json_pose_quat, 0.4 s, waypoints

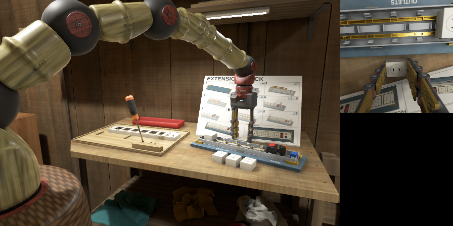R 814 -171 834, 1 -1 -100, -3 100 -1, 45. Base. Camera -48 -530 1130, 74 64 -21, 65 -76 -2
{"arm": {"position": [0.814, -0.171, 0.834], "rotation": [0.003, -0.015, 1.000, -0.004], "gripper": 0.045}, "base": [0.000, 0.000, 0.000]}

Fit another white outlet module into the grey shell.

{"arm": {"position": [0.813, -0.171, 0.860], "rotation": [0.002, -0.032, 0.999, -0.004], "gripper": 0.036}}
